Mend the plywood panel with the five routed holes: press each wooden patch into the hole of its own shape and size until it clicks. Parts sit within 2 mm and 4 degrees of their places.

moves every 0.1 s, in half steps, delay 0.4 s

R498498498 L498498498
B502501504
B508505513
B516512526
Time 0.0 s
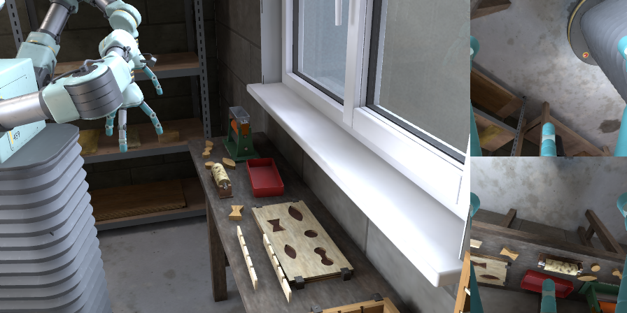C524 R425612543500600500502500600142t500418647i571541647m429541647e427561473 L415602611500600500498500400142t500582647i571459647m429459647e365518653

B524518539
B531523552
B537528562
B541532570
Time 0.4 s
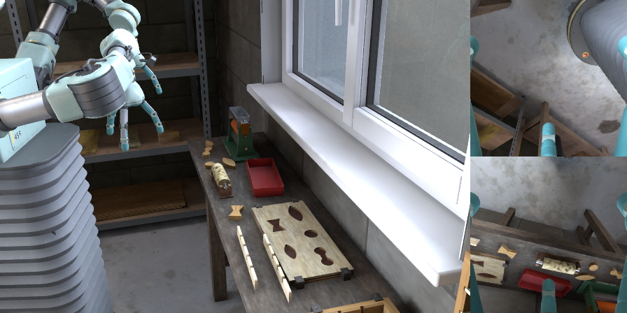C524 R426611545500600500500500600142t500418647i571541647m429541647e429561475 L415602613500600500500500400142t500582647i571459647m429459647e364518654

B544535575
L492496500 B546536579
B546537580
B545536579
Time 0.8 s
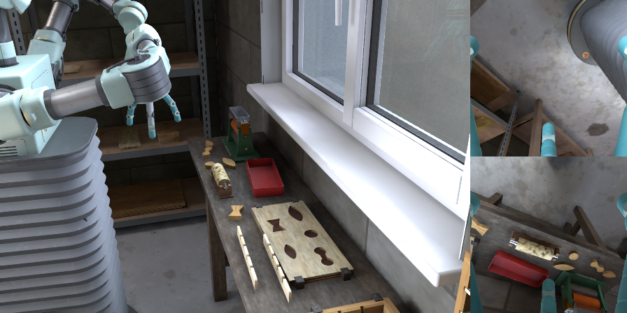C524 R438612571499600500485500599142t500418647i571541647m429541647e449561499 L417602636500600500516500401142t500582647i571459647m429459647e360518667

B543534575
B540531568
B535527559
R498496492 B529522548
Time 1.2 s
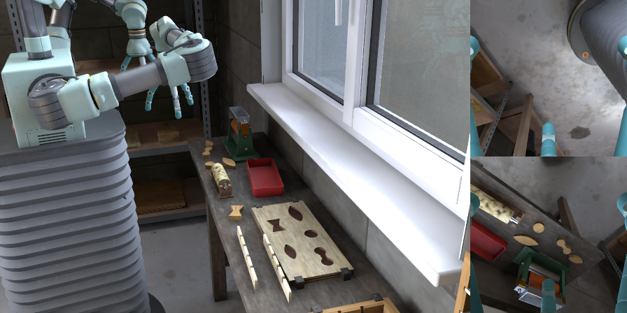C524 R446612610500600500463500593142t500418647i571541647m429541647e473561541 L410602669500600500537500407142t500582647i571459647m429459647e348518685

B521516537
B514510524
hold
hold
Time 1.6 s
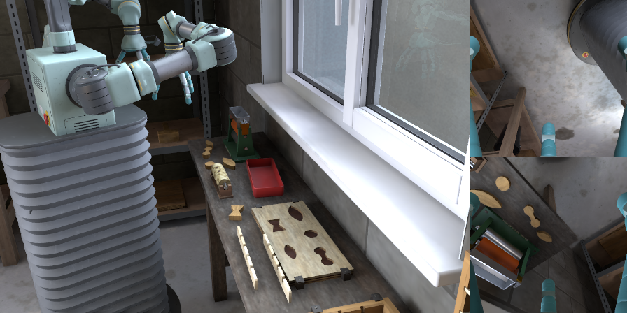C524 R446612643500600499446500584142t500418647i571541647m429541647e485561582 L400603695500600499554499416142t500582647i571459647m429459647e335518699

hold
R506510502500498500500t500508500i493496500m507496500 B501500501
R512526514500494500500t500512500i490494500m510494500
R521544523500490500500t500511500i490494500m510495500
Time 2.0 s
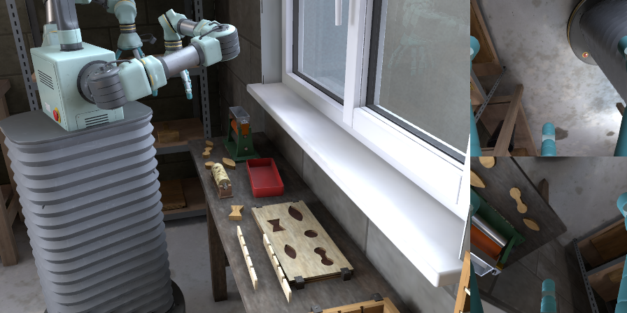C524 R444612653500600500441500581142t500418647i571541647m429541647e488561599 L395602702500600500559500419142t500582647i571459647m429459647e329517704

R529556525500488500500t500508499i491495499m509495499
R535566523500486500500t500506500i491495500m509495500
R539574523502484500500t500505500i491495500m509494500
R541578527502482500500t500506500i490494500m510494500
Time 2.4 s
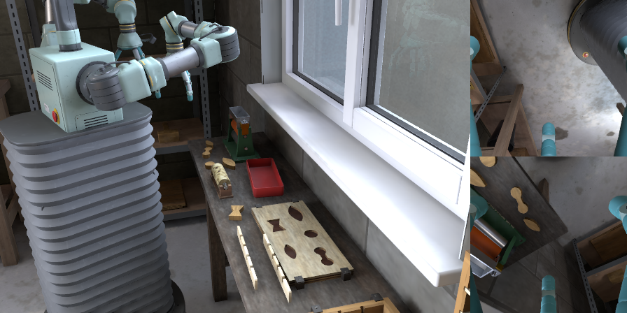C524 R446614654500600500439500580128t500428647i562536647m438536647e488562599 L395602701500600500559500419142t500582647i571459647m429459647e329518704

R541580531502482500500t500507500i490494500m510494500
R541580533500482498500t500508500i490494500m510494500
R541580533500482498500t500508500i490494500m510494500
R539580531502484500500t500508500i490494500m510494500
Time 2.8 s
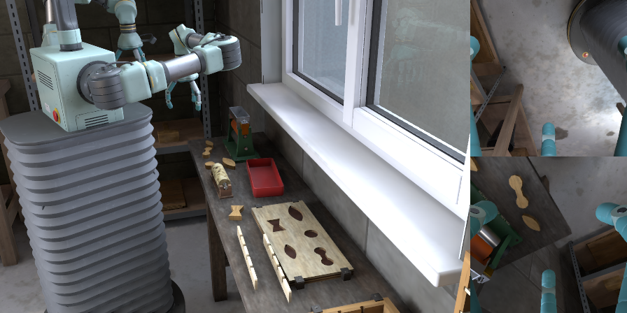C524 R452627659500600500432500574107t500436647i552530647m448530647e489569600 L395602701500600500559500419142t500582647i571459647m429459647e329518704

R539578529502484500500t500508500i490495500m510495500
R537572525502484500500t500508500i495497500m505497500
R533566523502486500500t500511500i496498500m504498500
R525554519502488500500t500512500
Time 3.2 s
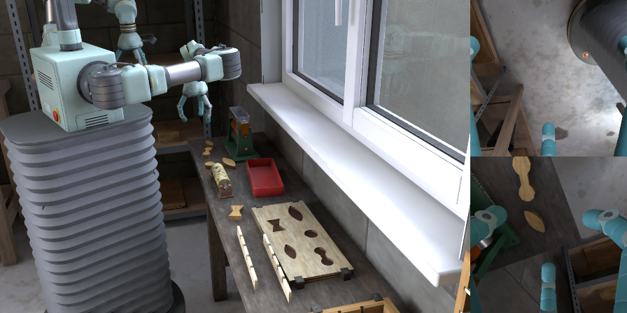C524 R460642666500600499424500566082t500445647i540523647m460523647e489578602 L395602702500600500559500419142t500582647i571459647m429459647e329518704

R518546514502490498500t500507499i489494497m511494497
R512534510t500502500i499499500m501499500
R508526504500496498500t500502500
R504514500
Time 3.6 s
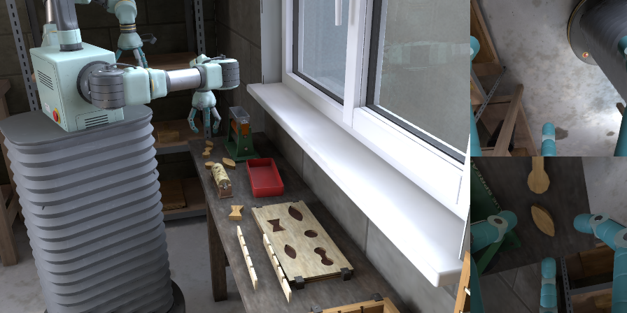C524 R466655671499600500419499558063t500457647i533519647m467519647e488586604 L395602701500600500559500419142t500582647i571459647m429459647e329518704

hold
R500498498i501501500m499501500
hold
hold
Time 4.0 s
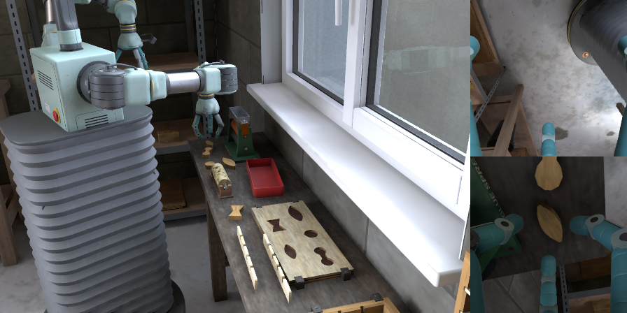C524 R468662673500600500416500555055t500463647i530517647m470517647e486590605 L395602701500600500559500419142t500582647i571459647m429459647e329518704

hold
hold
R498494496
hold
R498494494
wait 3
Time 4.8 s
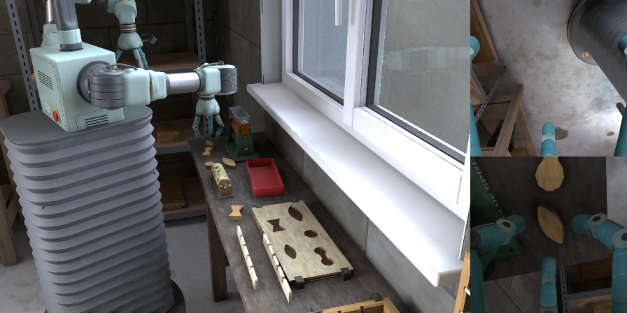C524 R468662673500600500416500555056t500464647i531518647m469518647e486591606 L395602701500600500559500419142t500582647i571459647m429459647e329518704

R500512502500502502500t500503500i497498500m503498500
R502526506502504502500t500505500i495497500m505497500
R500536506t500505500
R500532504502504500500t500505500i495497500m505497500
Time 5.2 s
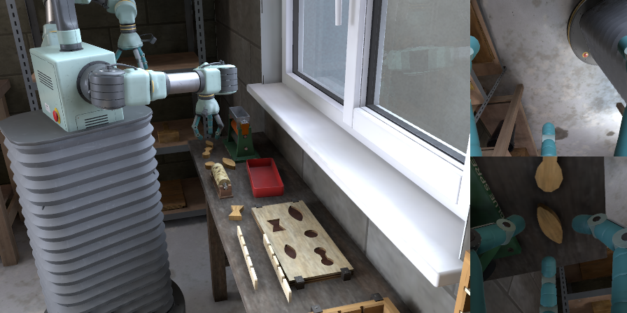C524 R468662672500600500416500555056t500464647i531518647m469518647e486591605 L395602701500600500559500419142t500582647i571459647m429459647e329518704

R498526500t500505500i495497500m505497500
R500518498t500505500i495497500m505497500
Rt500505500i495497500m505497500
R500502496t500505500i495497500m505497500
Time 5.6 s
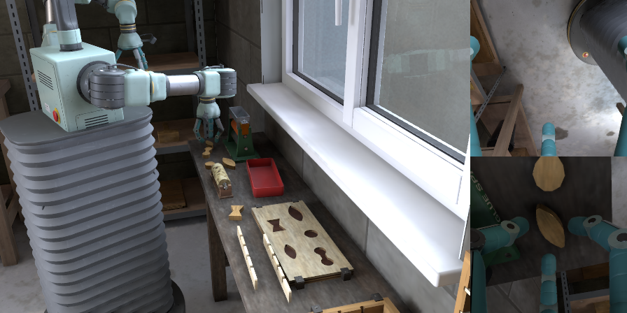C524 R469667674499600501417499556046t500469647i527516647m473516647e485594606 L395602702500600500559500419142t500582647i571459647m429459647e329518704

Rt500505500i495497500m505497500
Rt500501500i499499500m505497500
Rt500503499i495497498m504498498
Rt500506497i491495495m508495495
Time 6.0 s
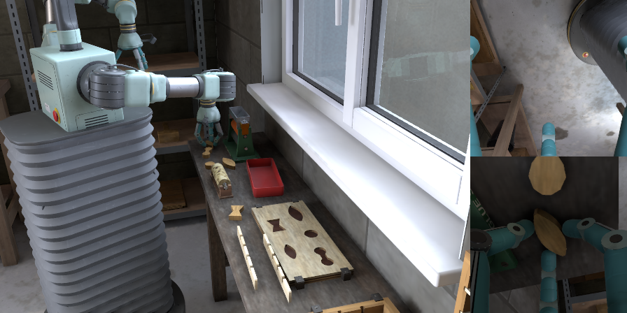C524 R469670674499600501418499557033t500475647i521512647m479512647e485596606 L395602701500600500559500419142t500582647i571459647m429459647e329518704

Rt500509496i487493494m511494494
R498494498500498500500
R492476496500494500500
R482452492500488500500
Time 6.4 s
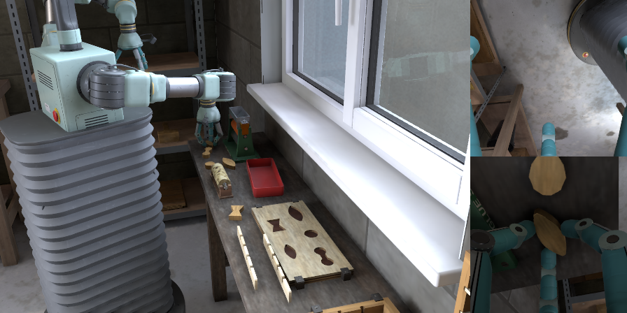C524 R469670674499600501418499557030t500476647i520511647m481511647e485596606 L395602701500600500559500419142t500582647i571459647m429459647e329518704

R465430481500476500500
R455418465500464500500
R468430431500454500500
R493450400500450500500
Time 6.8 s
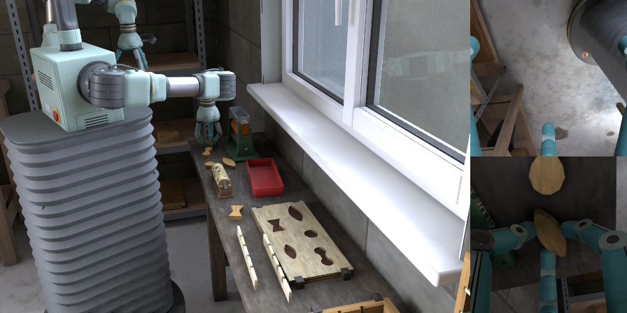C524 R468668674499600500417499555028t500478646i519511647m481510646e485596606 L395602702500600500559500419142t500582647i571459647m429459647e329518704

R521474375500448500500
R535486371500448500500
R543494371500448500500i489492494m511496495
R543496375498448500500
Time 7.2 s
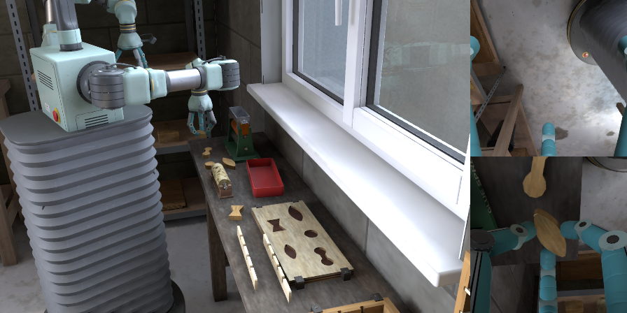C524 R462656666500600501406500535028t500478646i519511647m481510646e488587603 L395602702500600500559500419142t500582647i571459647m429459647e329518704

R543496375498448500500
R543496377498448500500m510496496
R545498375500448500500
R545498375500448500500
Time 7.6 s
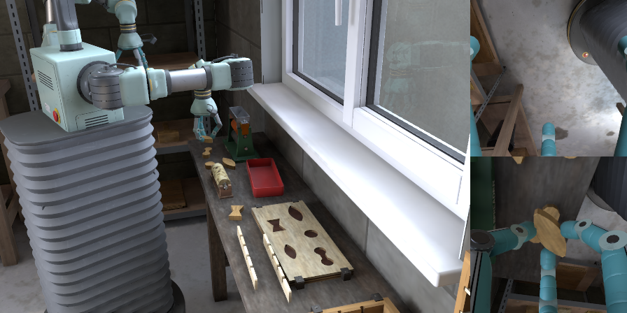C524 R468653643500600501400500503028t500478646i520511646m482510646e498582584 L395602701500600500559500419142t500582647i571459647m429459647e329518704

R545498375500450500500
R545498375500450500500
R545498375498448500500
R545498375498448500500
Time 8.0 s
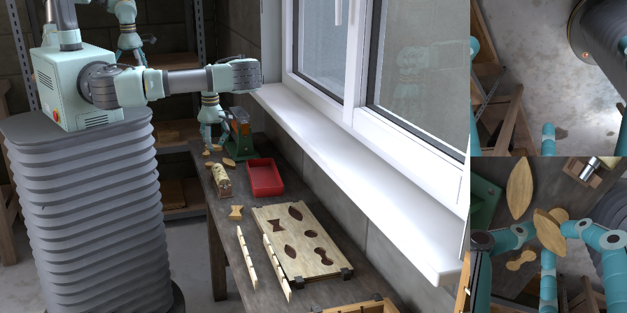C524 R476653621500600501404500471028t500478646i520511646m482510646e503578561 L395602701500600500559500419142t500582647i571459647m429459647e329518704

R545498377500448498500e461488371
R543498377500448498500e453490373
R543498377500448498500
R543496377498448500500
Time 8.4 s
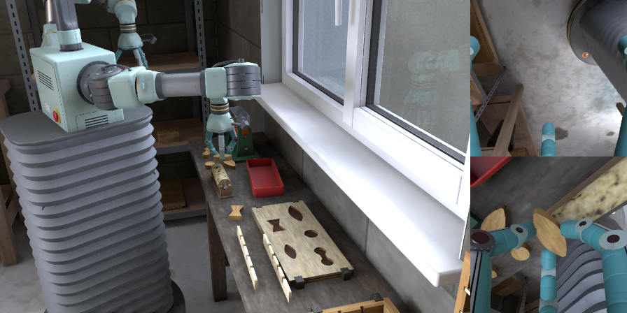C524 R484653599499600501418500442028t500478646i520511646m482510646e501575536 L395602701500600500559500419142t500582647i571459647m429459647e329518704

R545498377498448500500
R545498377500446500500
R545498377500446500500
R543498377500446500500
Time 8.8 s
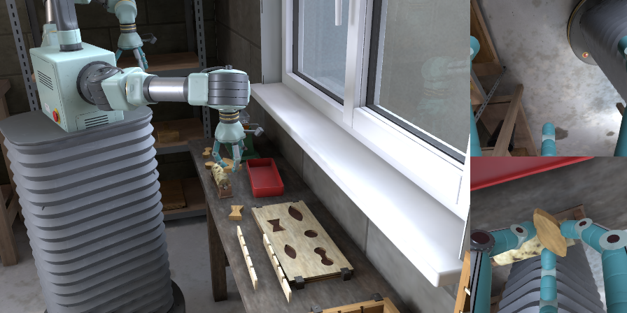C524 R493653577500600501441501420028t500478646i520511646m482510646e493574512 L395602701500600500559500419142t500582647i571459647m429459647e329518704

R543496377498448498500
R543496377498448498500
R543496377498446498500
R545498377498446498500i488494495m509497497
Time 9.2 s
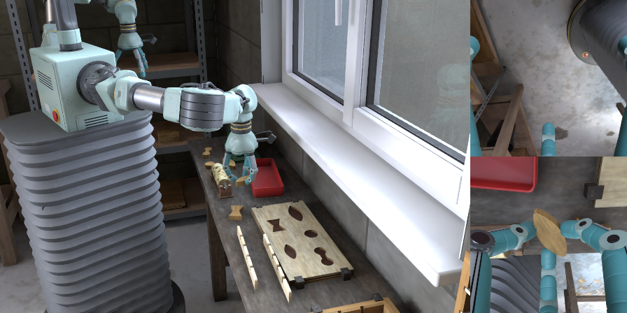C524 R501653554499600501469501405028t500478646i520511646m482510646e479578491 L395602701500600500559500419142t500582647i571459647m429459647e330518704

R543498377498446500500
R543498377498448500500
R543496377500446500500
R543498379500446498500e480506489
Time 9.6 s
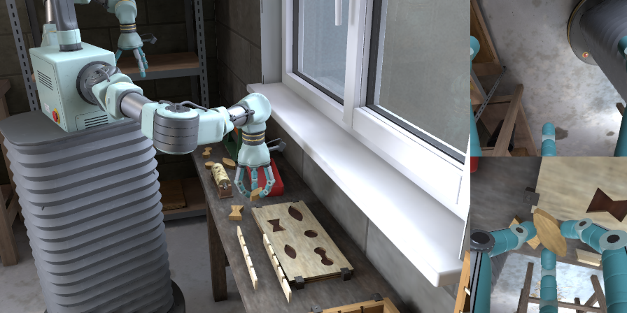C524 R509653532500600501501501400028t500478646i520511646m482510646e466585479 L395602701500600500559500419142t500582647i571459647m429459647e330518704

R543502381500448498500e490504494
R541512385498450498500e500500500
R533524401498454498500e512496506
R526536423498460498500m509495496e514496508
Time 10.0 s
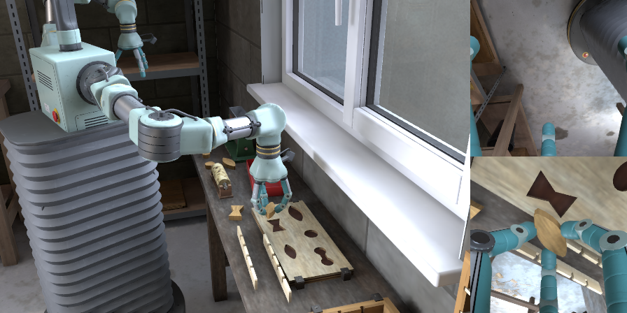C524 R518653510499600501533501406028t500478646i520511646m482511646e458587474 L396602701500600500559500419142t500582647i571459647m429459647e330518704

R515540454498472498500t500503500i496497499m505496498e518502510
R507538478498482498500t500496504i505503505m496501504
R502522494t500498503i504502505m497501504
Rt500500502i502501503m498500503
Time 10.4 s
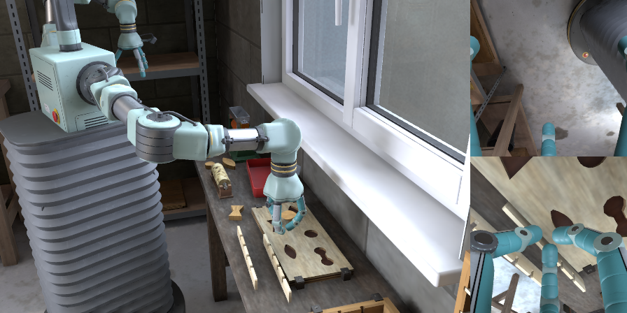C524 R525657490500600501560501420011t500484643i510506642m490508643e457587474 L396602701500600500559500419142t500582647i571459647m429459647e330518704

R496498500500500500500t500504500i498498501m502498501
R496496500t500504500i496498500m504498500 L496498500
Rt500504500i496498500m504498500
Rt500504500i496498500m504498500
